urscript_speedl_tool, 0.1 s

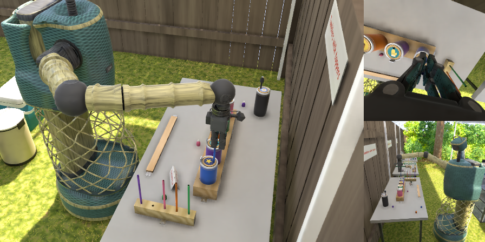R 131 886 962, 0 100 0, -27 0 -96, 6. Base. Camera 1147, 0 63 78, 100 1 0

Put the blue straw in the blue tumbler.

speedl(in_tool([0.003, -0.007, 0.154, -0.01, -0.03, -0.01]), a=5)
rq_move(247)
set_base([0.000, 0.000, 0.00])
